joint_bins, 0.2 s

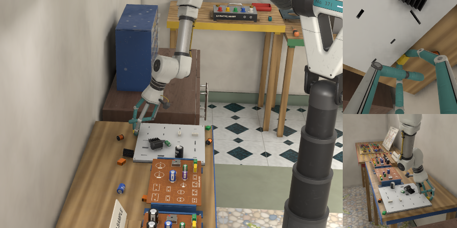R joints 35 91 -100 106 16 -30 102, 313 -613 1, 27 -23 -94, 82 -46 34, 44, tips 0 46 164, 19 10 203, -17 8 202. Torso joints 523. Base. Camera 1498 844 1033, -61 -65 -45, -74 67 2

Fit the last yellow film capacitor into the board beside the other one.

129 131 129 132 130 127 126 42 128 128 128 128 128 128 128 129 129 128 128 128 128
